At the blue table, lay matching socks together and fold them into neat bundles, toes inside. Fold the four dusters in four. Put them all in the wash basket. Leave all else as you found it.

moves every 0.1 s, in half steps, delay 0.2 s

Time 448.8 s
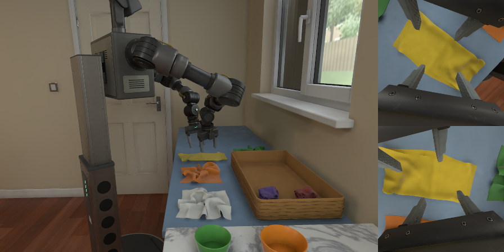C513 R529608567505597522594488533076e550522498 L517608585512598482406505466076e471506632

R476500503501532511500 L518498519498534506500
R478498504501528511500e496504507 L518498519499532504500
R482498503501524508500 L514498515497526503500
R489498504500518506500 L509500511499518502500
R492502501499512504500 L505500507499510502500e502506491
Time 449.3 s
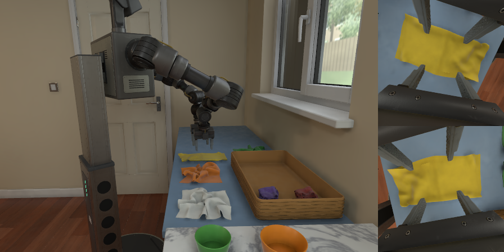C513 R524608568501598522600497508076e548524499 L521608590503598479400501493076e474503627

L502500504500506500500e500508497
hold
hold
hold
R501508498500498500500 L500510500500496500500
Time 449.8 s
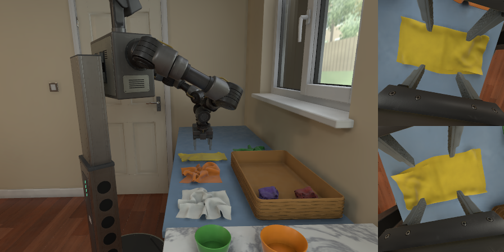C513 R522608568500598521600500500076e548525500 L522608591501598478400501500076e475504626

R504520498500494500500 L499522502500494500500
R505534497500492500500 L499536504500492500500
R508542497500490500500 L500542506500490500500
R505548497500492500500 L499546504500492500500
R504546498500494500500 L497546503500494500500
R501536498 L500536503
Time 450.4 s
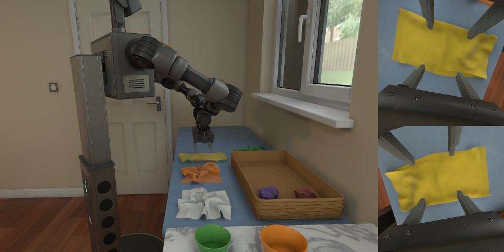C513 R524616568499598521600500506076e546529498 L522616592502598478400500494076e473511623

R502522501 L502524501e495528485
R500512500 L500512500
hold
hold
hold
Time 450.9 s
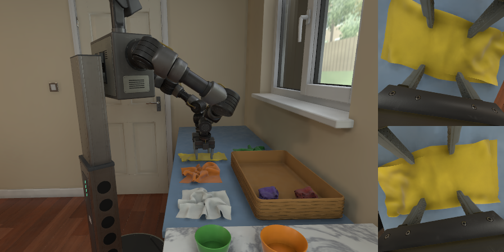C513 R524623567498598521600500508076e544532498 L522623592502598478400500492076e472517620

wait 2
R500502500 L500502500
R500504500 L498504499
R499506502 L498506499
R499504502 L500506500
R500506500 L500506500
R500506500
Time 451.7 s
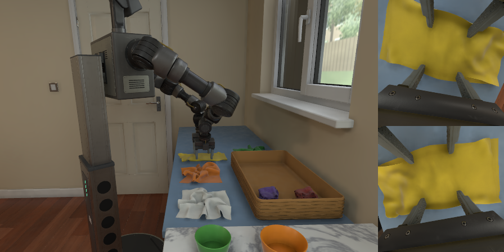C513 R524623568498598521600500508076e544532498 L522623592502598478400500492076e472518619

hold
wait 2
R500504500500500500490 L500506500500500500490
R500504500500500500490 L500506500500500500490
R500504500500500500490 L500506500500500500490
R500506500500500500490 L500504500500500500490
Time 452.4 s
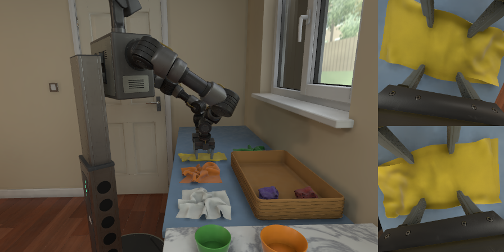C513 R524623568498598521600500508076e544532498 L522624592502598478400500492076e472518619

R500506500500500500495 L500504500500500500494
R500504500 L500506500
hold
hold
R500506500
